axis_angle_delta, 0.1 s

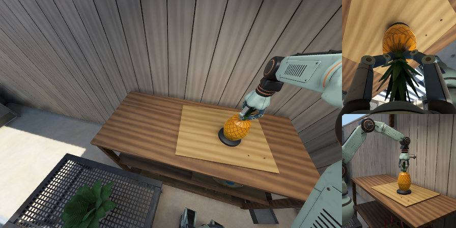R 527 25 226, 1 0 -100, -95 -32 -1, 23, tips 0 -19 146, 19 8 145, -15 11 145. Base. Camera 44 239 672, 61 24 -76, 37 -93 0

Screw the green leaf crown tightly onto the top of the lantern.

position: 0.0 -0.1 0.1; rotation: 0.33 0.19 -0.93 0.4; gripper: 0.8; thumb: 0.0 0.7 -0.3; index: -1.0 -0.3 -0.4; middle: 0.7 -0.8 -0.4
base: 0.0 0.0 0.0
